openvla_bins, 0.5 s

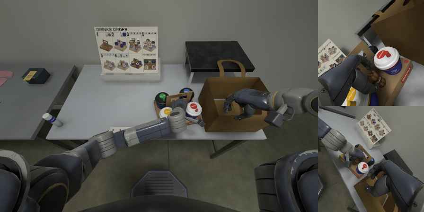R 279 27 462, 0 56 83, -48 -73 49, 24, tips 15 27 124, 24 66 126, 6 66 125, -10 40 66, -22 39 60. L 128 30 708, 7 33 94, -25 92 -31, 52, tips 15 -13 124, 24 -80 126, 6 -80 126, -10 -42 64, -21 -39 58. Base. Head 0 56. Camera 720, 0 -56 -83

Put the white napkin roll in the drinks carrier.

128 128 128 128 128 128 64 128 128 128 128 128 128 128 128 128 128 128 128 128 128 128 108 92 68 125 126 119 139 128 128 128 128 128 128 128 128 128 128 129 129 127 128 129 128 128 128 128 128
